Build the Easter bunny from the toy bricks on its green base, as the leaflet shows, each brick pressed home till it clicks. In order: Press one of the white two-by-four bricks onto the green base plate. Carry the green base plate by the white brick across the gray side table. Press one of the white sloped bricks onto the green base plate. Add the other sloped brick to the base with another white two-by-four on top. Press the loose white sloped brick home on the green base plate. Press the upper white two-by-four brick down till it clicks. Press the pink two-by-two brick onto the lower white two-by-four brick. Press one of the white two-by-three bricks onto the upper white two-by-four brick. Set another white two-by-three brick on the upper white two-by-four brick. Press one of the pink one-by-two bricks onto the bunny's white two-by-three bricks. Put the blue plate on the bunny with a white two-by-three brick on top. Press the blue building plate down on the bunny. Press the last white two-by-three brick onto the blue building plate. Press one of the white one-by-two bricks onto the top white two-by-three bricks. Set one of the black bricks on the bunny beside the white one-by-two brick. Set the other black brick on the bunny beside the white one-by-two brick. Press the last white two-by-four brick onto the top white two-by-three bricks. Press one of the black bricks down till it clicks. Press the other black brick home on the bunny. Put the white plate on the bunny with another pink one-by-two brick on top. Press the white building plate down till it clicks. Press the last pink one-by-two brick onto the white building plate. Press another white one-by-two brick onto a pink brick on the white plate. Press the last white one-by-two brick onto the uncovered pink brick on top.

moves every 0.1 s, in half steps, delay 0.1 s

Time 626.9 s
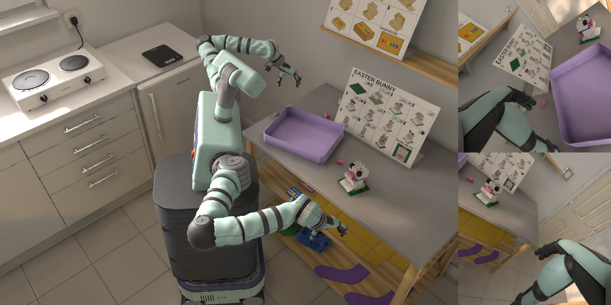C543 R568764441500600500597500524081t513490603i518589604m503590605e476718412 L555764649500600500401500511072t513503604i517419605m503418606e460719667

B502507560
B502508565
B503509569
B503509572
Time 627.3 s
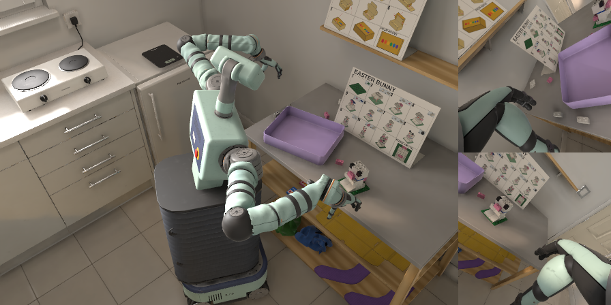C543 R585764464500600500591500541081t513490603i518589604m503590605e500718419 L533764667500600500400500492072t513503604i517419605m503418606e436719667

B502509575
B502510577
B503510579
B503510581
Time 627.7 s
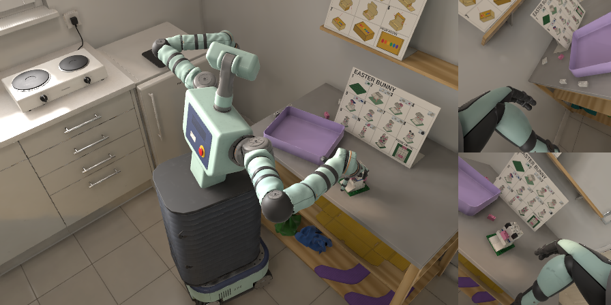C543 R600764498500600500579500561081t513490603i518589604m503590605e527718434 L502764683500600500405500470072t513503604i517419605m503418606e408719661

B503510582
B503510582
B503510582
B503510581
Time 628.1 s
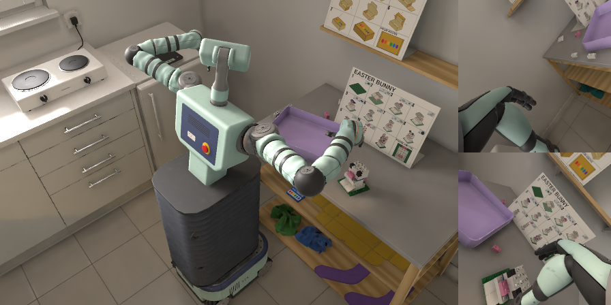C543 R606764538500600500561500579081t513490603i518589604m503590605e553718458 L465764693500600500416500446072t513503604i517419605m503418606e380719647

B503510579
B503510577
B502509575
B502509572
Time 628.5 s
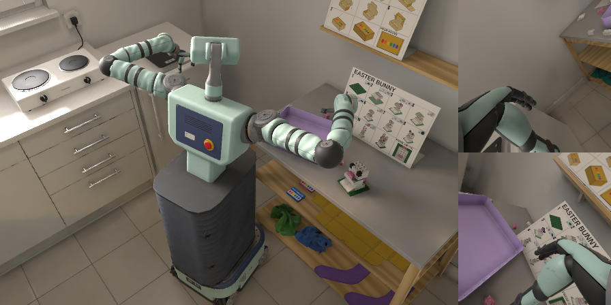C543 R603764577500600500540500592081t513490603i518589604m503590605e571718486 L428764692500600500431500427072t513503604i517419605m503418606e357719627

B503509569
B503508565
B502507560
B502507555
